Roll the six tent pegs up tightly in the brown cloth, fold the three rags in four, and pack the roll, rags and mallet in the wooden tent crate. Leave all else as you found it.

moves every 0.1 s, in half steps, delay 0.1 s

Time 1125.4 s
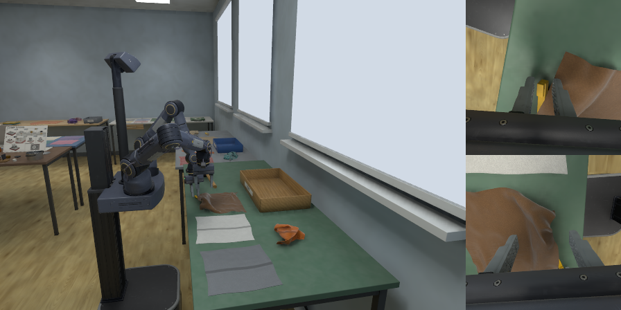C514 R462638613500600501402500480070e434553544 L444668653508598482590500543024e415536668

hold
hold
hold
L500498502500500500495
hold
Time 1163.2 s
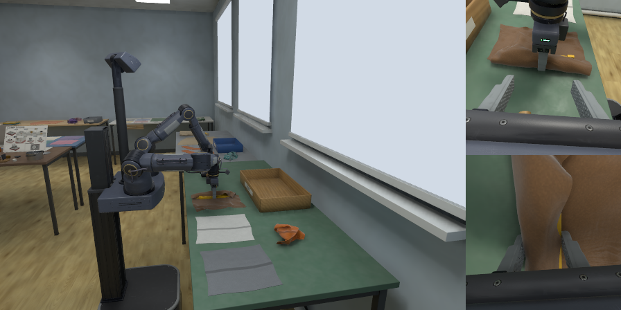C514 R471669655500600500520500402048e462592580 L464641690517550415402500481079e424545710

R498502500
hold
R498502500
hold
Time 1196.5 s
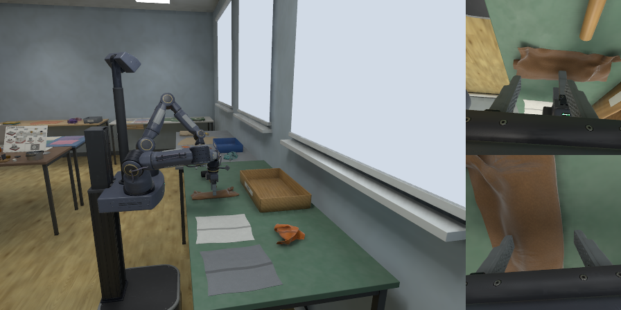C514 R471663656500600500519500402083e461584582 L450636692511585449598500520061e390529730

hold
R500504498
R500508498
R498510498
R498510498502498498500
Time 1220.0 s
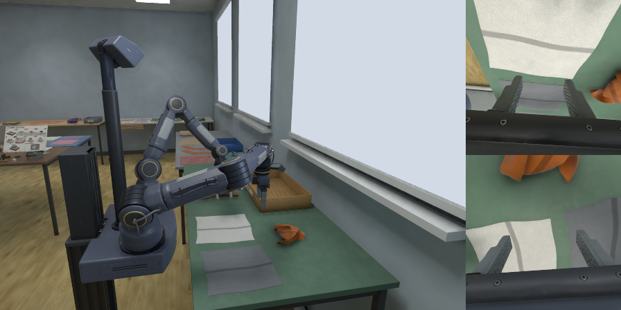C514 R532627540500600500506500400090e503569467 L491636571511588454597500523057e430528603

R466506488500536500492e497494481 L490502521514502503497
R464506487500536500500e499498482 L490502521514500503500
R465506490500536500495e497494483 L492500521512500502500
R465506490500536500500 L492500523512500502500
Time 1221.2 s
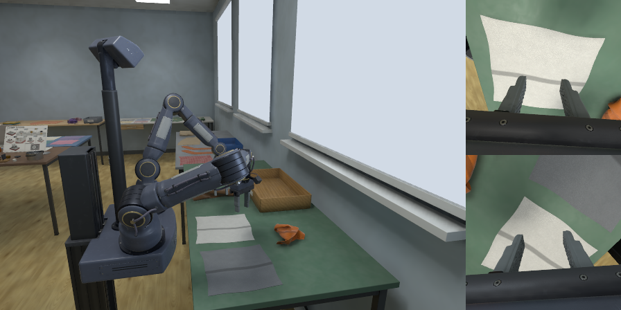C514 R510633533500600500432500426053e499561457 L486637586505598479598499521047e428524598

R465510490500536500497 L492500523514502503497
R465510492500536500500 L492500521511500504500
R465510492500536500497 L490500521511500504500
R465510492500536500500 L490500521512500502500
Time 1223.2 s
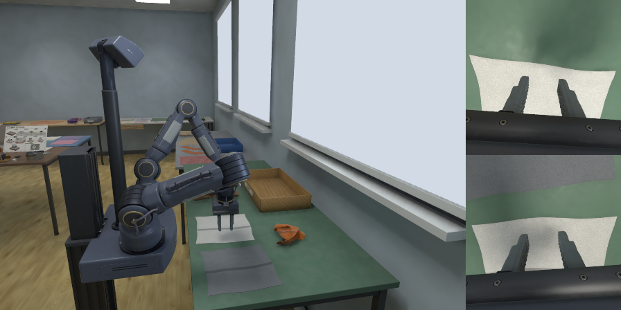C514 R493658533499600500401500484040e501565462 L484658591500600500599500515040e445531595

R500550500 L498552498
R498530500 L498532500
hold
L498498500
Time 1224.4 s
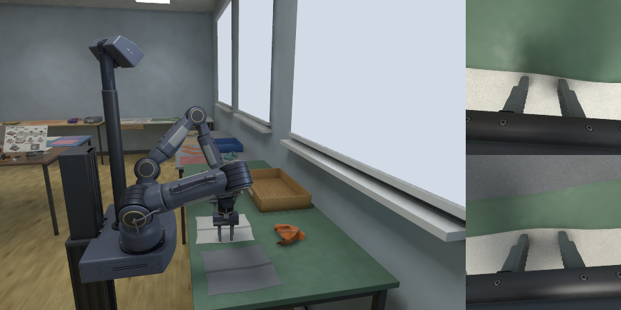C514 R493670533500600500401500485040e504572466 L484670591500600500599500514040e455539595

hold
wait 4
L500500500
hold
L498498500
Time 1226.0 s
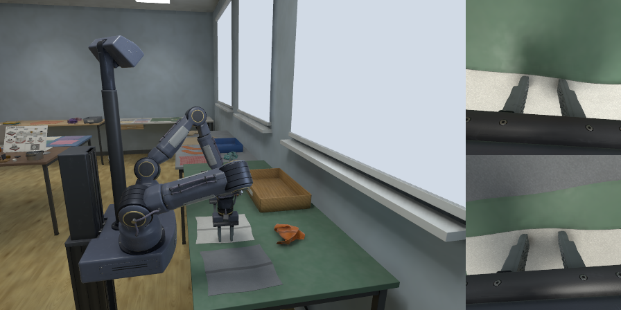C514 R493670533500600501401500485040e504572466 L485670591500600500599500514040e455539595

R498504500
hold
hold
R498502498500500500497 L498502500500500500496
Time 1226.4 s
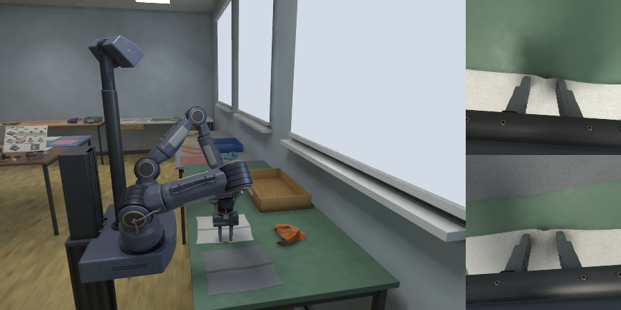C514 R493670533500600501401500485035e504572466 L485670591500600500599500514035e455539595

hold
R498502498500500500495 L498502498500500500496
hold
R498504500500500500496 L498502500502500500496
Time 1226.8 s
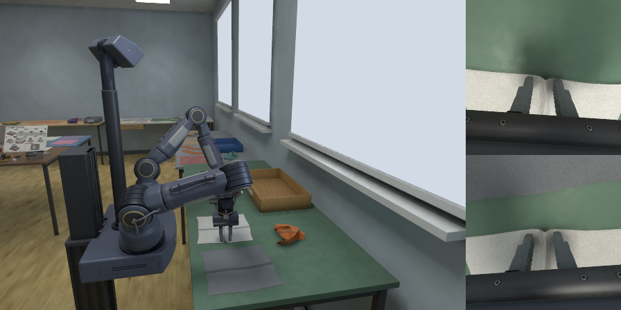C514 R493670533500600501401500485027e504572466 L485670591500600500599500514027e455539595

hold
R498502498500500500496 L498504500500500500495
hold
R498504498500500500495 L498502500500500500496
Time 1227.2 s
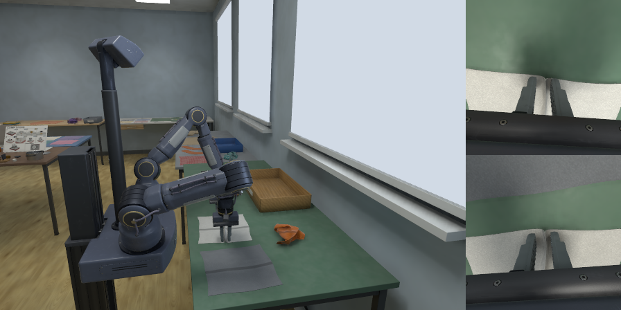C514 R493670533500600501401500485019e504572466 L485670591500600500599500514019e455539594

hold
R498502498500500500496 L498502498500500500496
hold
R498504500500500500497 L498502500500500500497
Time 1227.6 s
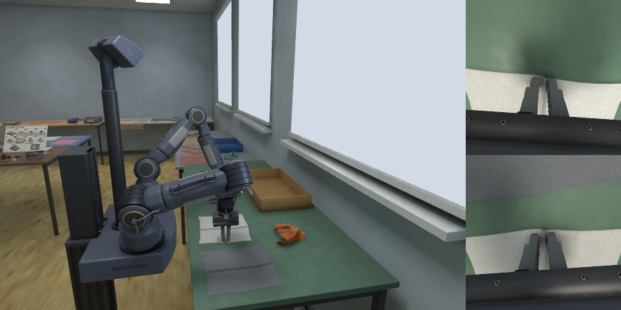C514 R493670533500600501401500485011e504572466 L485670591500600500599500514011e455539594

hold
R498502498500500500497 L496504499500500500497
hold
L496502499
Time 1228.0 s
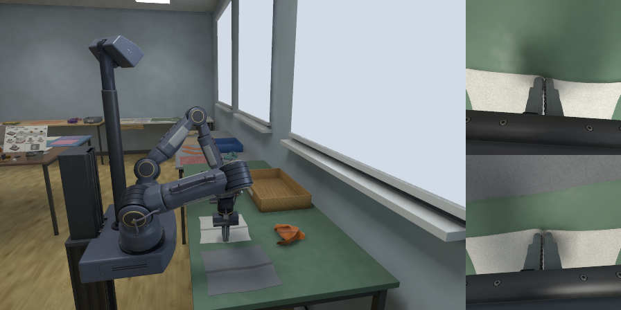C514 R493670533500600500401500485003e504572466 L485670591500600500599499514003e455539594

R498504498
hold
hold
hold
R498502498 L496504499
hold
hold
R498504500 L496502499
hold
hold
hold
R498502498 L498504498
hold
hold
R498504498 L498502500
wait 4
R498502498
L496504499
hold
R498504500
L498502500
hold
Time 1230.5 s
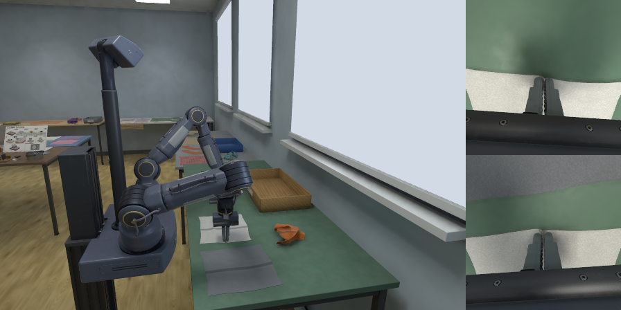C514 R493670533500600500401500485003e504572466 L485670591500600500599500514003e455539594

hold
R498502498
L498504498
hold
R498504498
L496502499
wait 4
R498502498 L498504500
hold
hold
R498504500 L498502500
hold
hold
hold
R498502498
L498504498
hold
R498504498
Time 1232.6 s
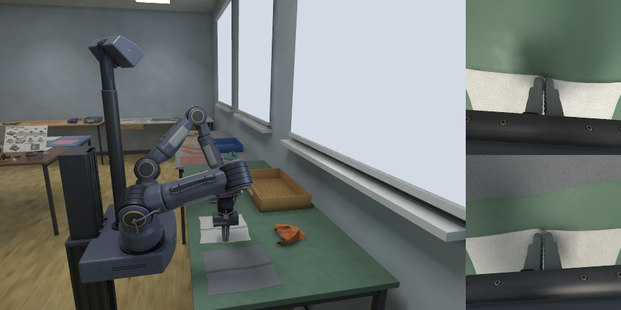C514 R493670533500600500401500485003e504572466 L485670591500600500599500514003e455539594

L498502500
hold
hold
hold
hold
R498502498
L498504500
hold
hold
R498504500500500500497 L498504500500500500497
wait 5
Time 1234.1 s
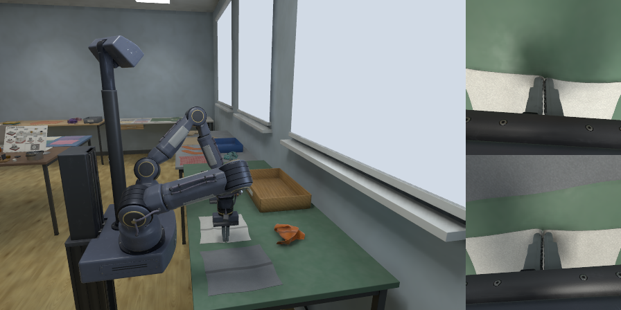C514 R493670533500600501401500485002e504572466 L485670591500600500599500514003e455539595

hold
R498484498 L496484499500498502500
R496464497498500500500 L492464499
R492452497 L488450498500498500500
R489452496 L486450497500498500500
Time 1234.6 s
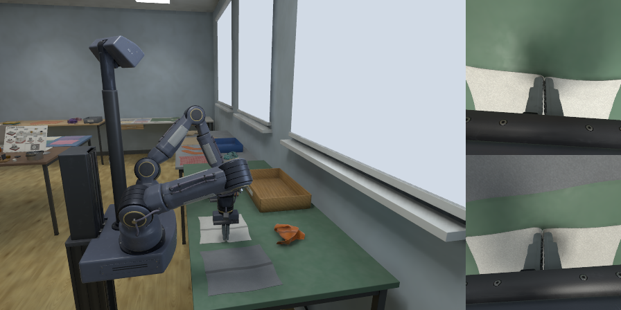C514 R493667533500600500401500485002e503569465 L484667591499600500599501515003e452537595

R489454496500498500500 L485454495500498500500
R487454496e490478486 L483454495500498500500
R485454495500498500500 L481454494500498500500
R485456495500498500500 L481456494500498500500
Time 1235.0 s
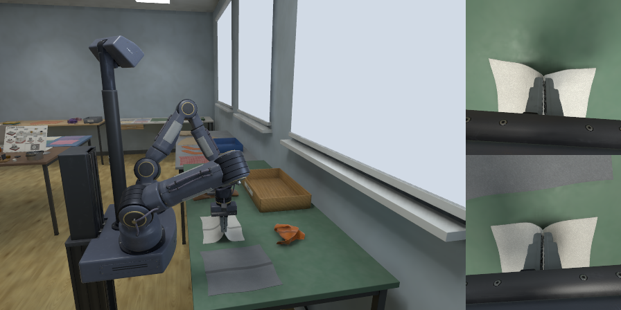C514 R491657532500600500401500484002e500563463 L481657591500600500599500516003e443530594

R486456497500498500500 L480454496500496500500
R484458497500498500500 L478456496
R477460494 L473460493
R469464492500498500500 L465466492500498500500
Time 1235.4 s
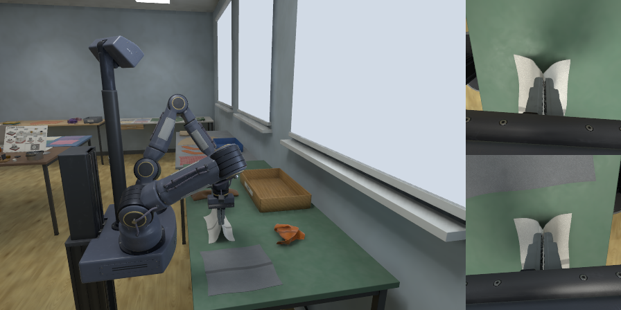C514 R488648532500600500401500483002e497557461 L477647590500600500598500518003e432524594

R465466492 L463468491
R467468492500498500500e489484492 L463468493
R465468492e491486492 L461468491500498502500
R467470492500498502500e489484494 L465470492
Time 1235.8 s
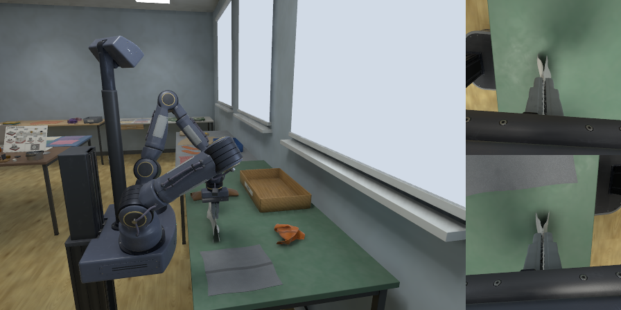C514 R481640530501600500402501482002e494552459 L470640588500600500598500519003e421520593

R479480494e492488499 L477482494
R492494497500498500500e498498500
hold
L500498500
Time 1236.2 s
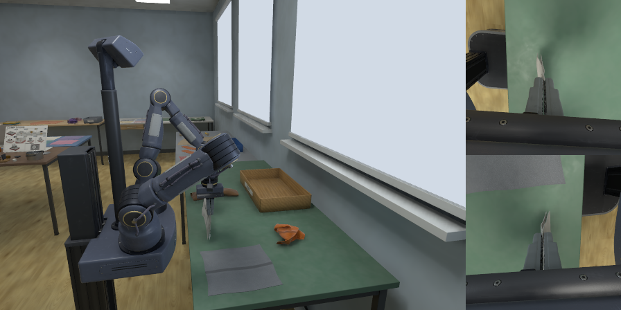C514 R477636529500600500402500481002e493549458 L465636587499600499598501520003e414518592

hold
hold
hold
hold
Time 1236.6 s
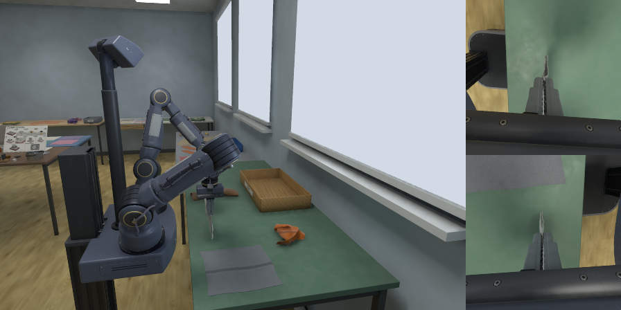C514 R477636529500600500402500480002e493549458 L465636587499600499598501520003e414518592

hold
hold
hold
hold
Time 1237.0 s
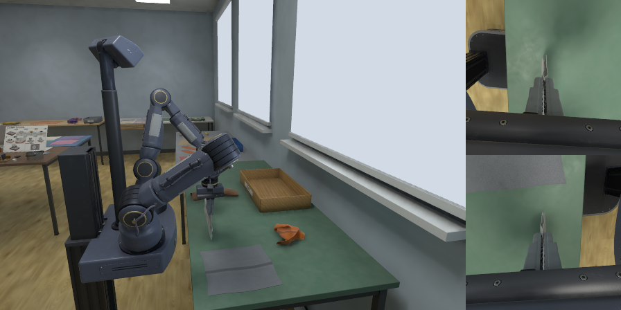C514 R477636529500600500402500480002e493549458 L465636587499600499598501520003e414519592

hold
hold
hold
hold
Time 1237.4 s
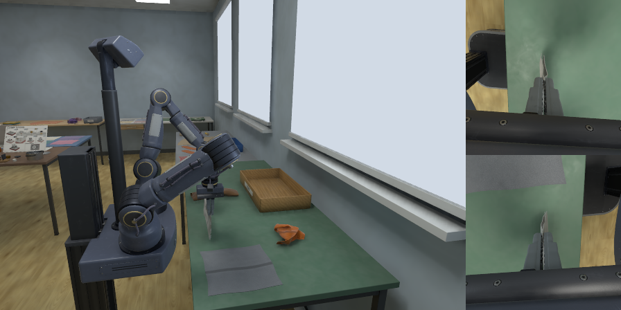C514 R477636529500600500402500481002e493549458 L465636587499600499598501520003e414519592

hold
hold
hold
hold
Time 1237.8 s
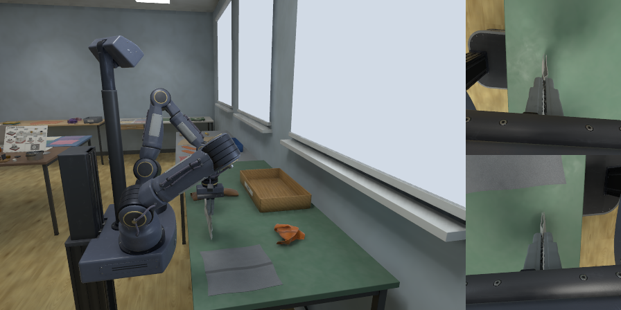C514 R477636529500600500402500481002e493549458 L465636587499600499598501520003e414519592

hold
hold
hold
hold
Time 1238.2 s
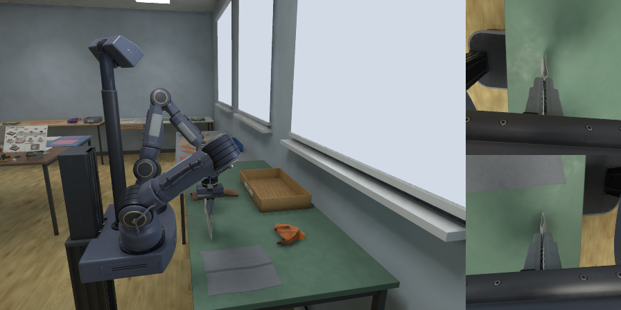C514 R477636529500600500402500480002e493549458 L465636587499600499598501520003e414519592

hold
R500512500497500508500 L502512500501500506500
R504526501495500517500 L506526501499500514500
R512532502496500520500 L514532503497498518500
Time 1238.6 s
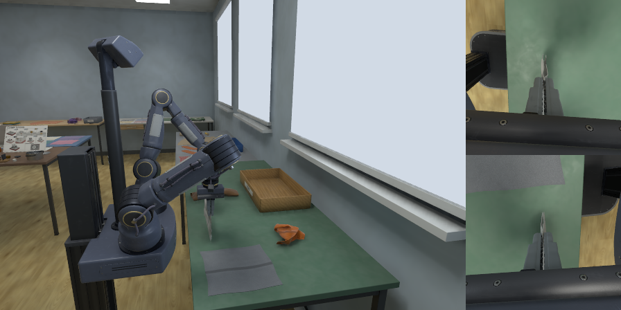C514 R477638529496600499402496480002e493550458 L466638588496600499598504520003e416519592

R516528503497500518500 L518526503497500516500
R518524503497500518500 L518522503497500516500
R520522504497500516500 L520522504497500516500
R522522502497500516500 L522522504497500516500
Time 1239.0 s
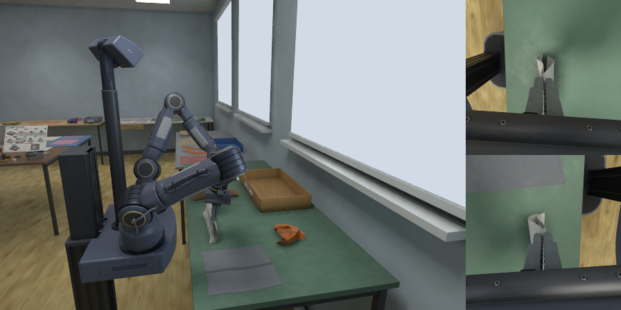C514 R481644530483598496403482481002e498559459 L470644589483599497596517520003e430523593

R522522502497500516500 L522520502497500516500
R522520504497500516500 L522520504497500516500
R522520504497500518500 L520522504497500518500
R522522504497500518500 L520522504497500518500
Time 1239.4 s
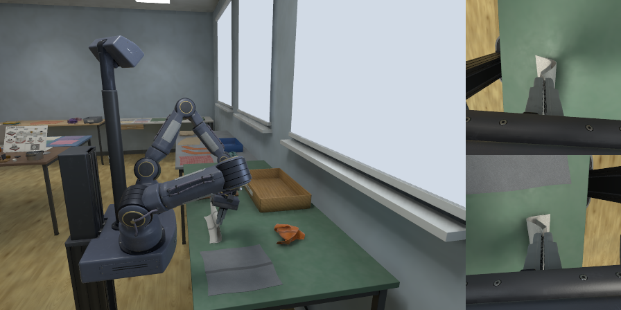C514 R486649531471595494406470481002e502567460 L475649590471596495594529519003e442529594

R520522504497500518500e514548511 L522522504497500518500
R520522502497500518500 L522520504497500518500
R520520502497500518500 L520520504497500518500
R522520504495500517500 L520520502497500518500
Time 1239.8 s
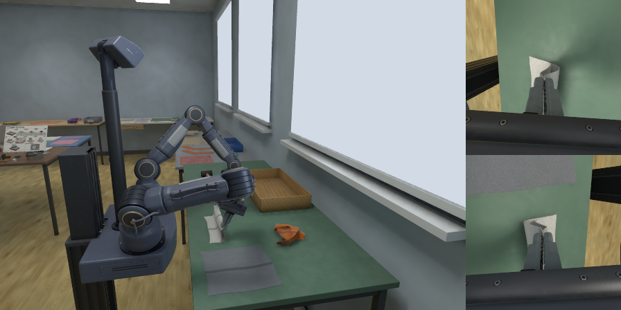C514 R491654532458590492411457482002e505576463 L480654591459591492589542518002e453538595

R520522504495500517500 L522522504496500520500
R522522504497500518500 L522522504496500520500
R522520504497500518500 L522520504497500518500
R520520504497500518500 L520520504497500516500
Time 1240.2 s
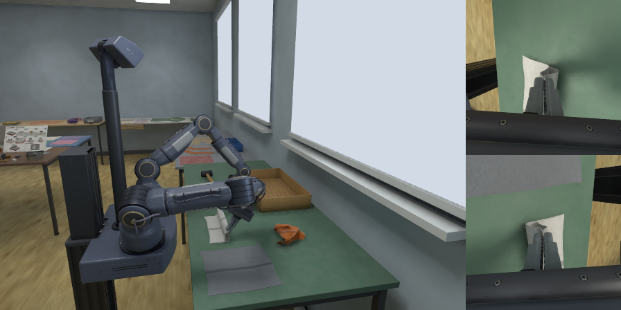C514 R496659533446584489418445484002e506585467 L485659591446584490582555517002e463549595

R520520504497500518500 L520520504497500518500
R520520502497500518500 L520520504497500518500
R522520502497500518500 L522520504497500518500
R522522504497500516500 L522520504497500516500
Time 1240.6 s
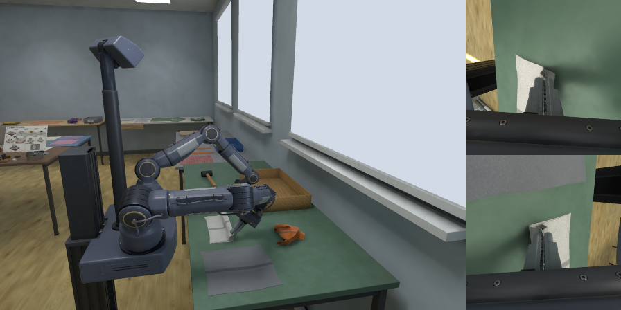C514 R501663534435575487426434485002e507593473 L489663592436576487574565516002e471561595

R520520504496498511500 L520520504498500512500
R512512502 L510514500499500508500
R502504500500500502500
hold
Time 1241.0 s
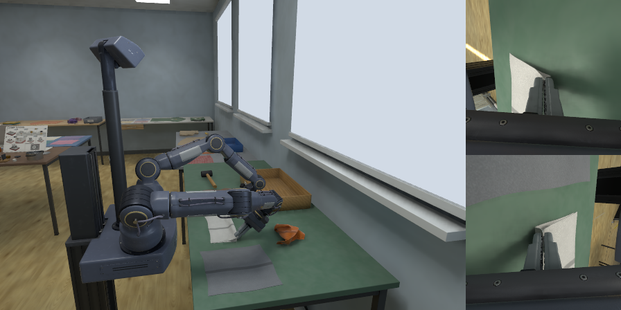C514 R505667535430570485432428486002e506600481 L493667593430570486568572515003e476572594

hold
R498498498 L500498500
R498498498500500500510 L500498500500500500510
R498496498500500500507 L498496500500500500507
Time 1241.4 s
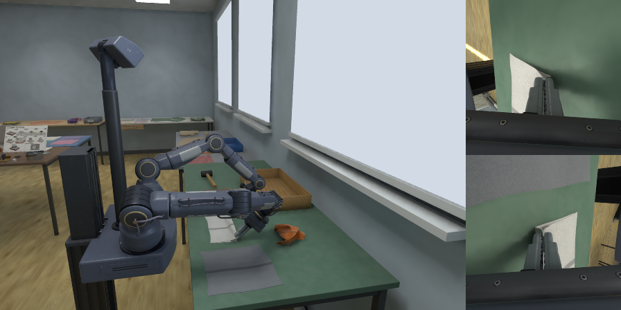C514 R505667535430570486432428486002e506601481 L493667593430570486569571515003e477572594

R498496498500500500514 L498496500500500500513
R498494500 L498494500
hold
hold
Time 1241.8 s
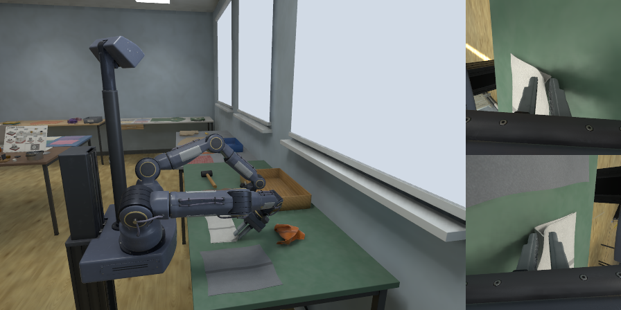C514 R505666535430570486432428486016e506600481 L493666593430570486568571515016e476572594

R498496498 L498496498
R504490499 L504492499
R510486500 L510486500
R514482503 L514482501
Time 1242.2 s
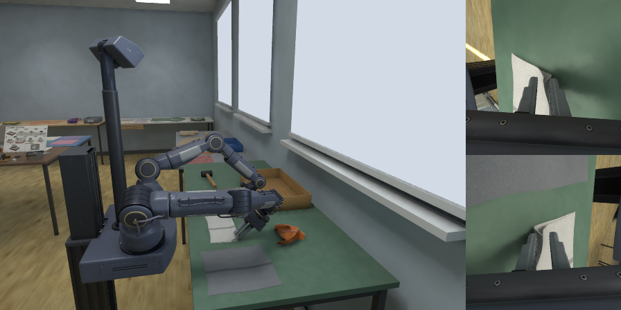C514 R506665535430570486432428486016e506600481 L494665593430570486568571515016e476572594

R514482503 L516482501
R514482503 L516482503
R512484500 L512484502
R508488501 L506488499
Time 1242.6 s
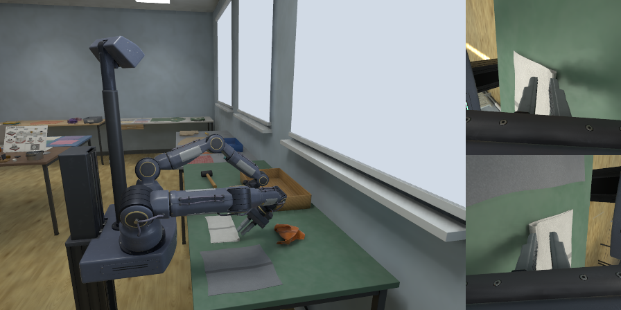C514 R509662536430570486432428486016e505599484 L498662594430570486568571515016e477572593

L502494498
hold
hold
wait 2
R493484495503500486506 L491482506503500486507
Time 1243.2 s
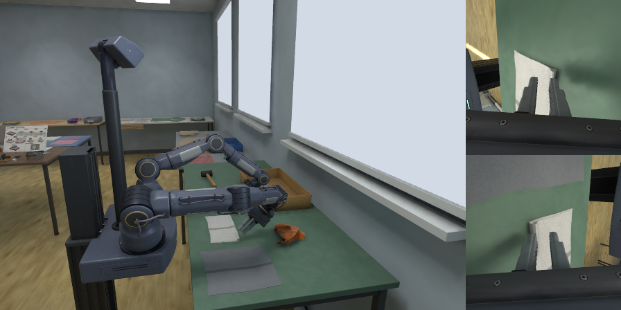C514 R510661536430570486432428486016e505599485 L498661594430570486568571515016e477572593

R490468490505500474513e510448443 L483466515505500474514
R486456487507500471500 L478456518505500470500
R486460489507500471519 L478460518505502470521
R488460490506500469500 L480458519506502469500e442418504
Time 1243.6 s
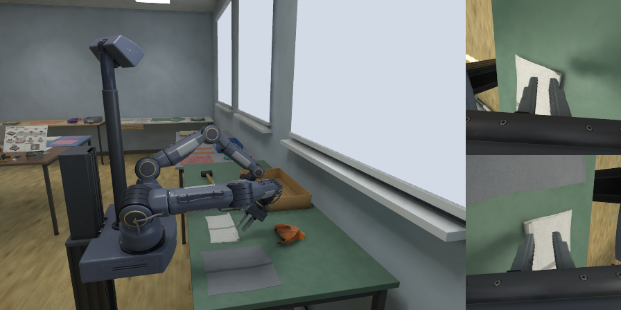C514 R508655535440579488422439484029e506589475 L496655597441580488578561516018e470559596

R486458489506500469505 L481458517506500469509
R482460489507500471500 L475460512505500470500
R474464489507500471503 L470464509505500470503
R465470490505500470500 L463468503507500471500
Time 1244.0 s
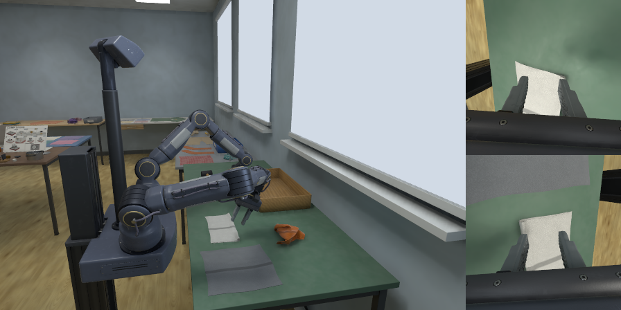C514 R505647533460591492410459482041e505575465 L492647601460591492590541518041e456541597

R459470490505500470503 L458472498507500471503
R455472490507500471500 L454472496505500470500
R457472490507500471503e474448477 L454472496505500470503
R457472490505500470500 L456472498505500470500
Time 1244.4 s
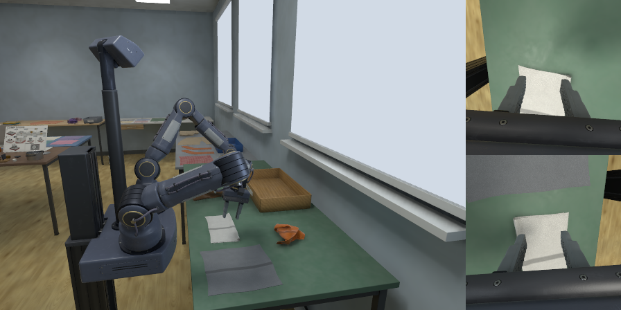C514 R497641531481598496404481481047e499561459 L483641601481598496596519519047e438528597

R459472490505500472500 L458472496505500472500
R472482495503500482500 L474482497503500482500
L490492498
L500500500
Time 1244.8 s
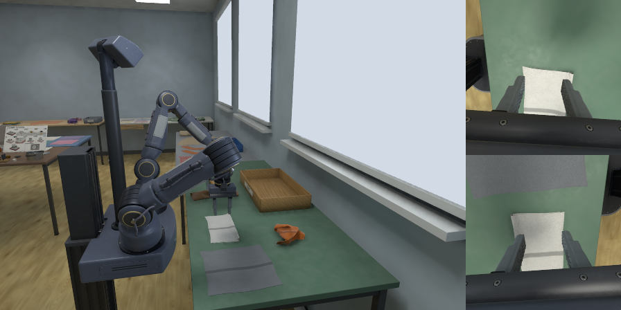C514 R489636529500600500402500480050e494551456 L475636601500600500598500519050e421521595

hold
R499498494 L497500495500496500500
R504498476 L501504484502484500500
R512498457502500500497 L507510473502472500500
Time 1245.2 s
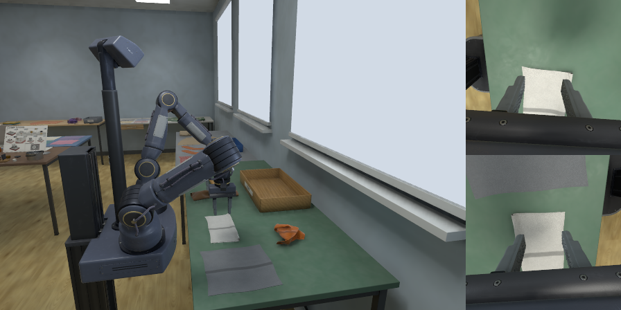C514 R490636529500600500402500480050e493551456 L475636601500600500598500520050e421521595

R518500448 L508514465500466500500
R518500446500500500500 L508514465500466500497
R518498448498500500496e488500453 L508514467500466500500
R517498450500500500497 L508514467500464500500
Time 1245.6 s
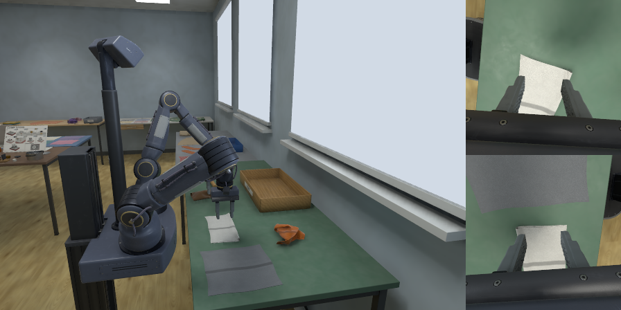C514 R493636520500600500402500480047e491549446 L477639594500600500591500542050e425521593

R518498448 L508516465500464500500
R518498448 L508514465500466500500
R518498448 L506514465500464500500
R516500448500500500497 L508514467500464500500
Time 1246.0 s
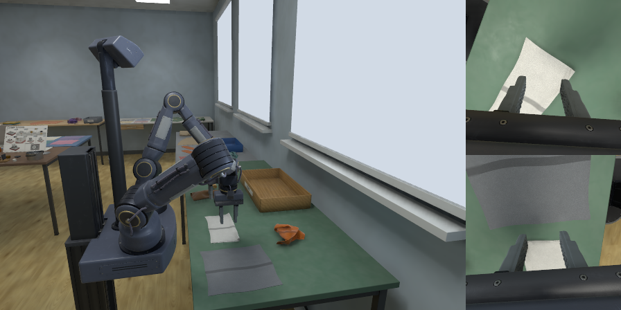C514 R498636509500600501402500480044e487548436 L479642587499600500577500564047e431522589

R516500448 L508514467500466500500
R518498448e479502462 L510514467500464500497
R518498448 L508516465500464500500
R516498448 L508516467500464500500
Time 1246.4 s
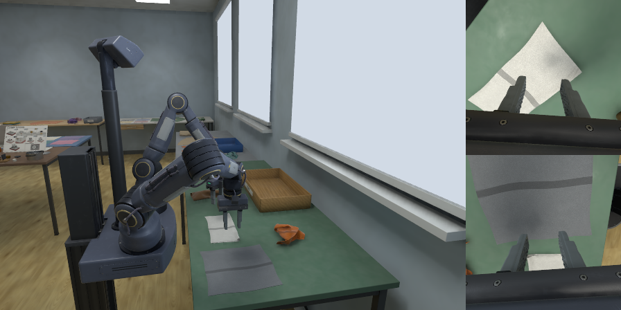C514 R501636498500600501402500480041e481547428 L482646580499600500557500582047e437523585

R513498450 L508516469500466498500
R511498449 L505518470500466498500
R511500449 L505520474500464500500
R512500447 L507522475500464500500
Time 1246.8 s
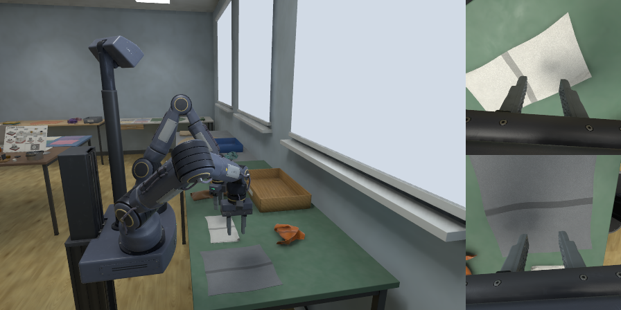C514 R505636487500600501402500480041e475546421 L484650573500600500534500594044e442524578

R510498447e475502471 L506522477500466500500
R510498447 L505522474500466500500
R509500449 L507522475498466500500
R511498449 L506524477498464500500
